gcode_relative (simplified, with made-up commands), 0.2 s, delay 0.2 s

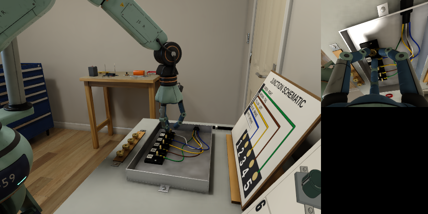R 468 315 51, 2 0 -100, 71 -71 1, 24, tips 0 -20 147, 17 10 146, -17 10 147. Base. Camera 622 -348 343, -26 91 -31, 96 26 -3

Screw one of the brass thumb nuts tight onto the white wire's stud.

G91 G1 X9.8 Y-2.5 Z0.0 A-1.4 B-1.5 C14.4 S23.5
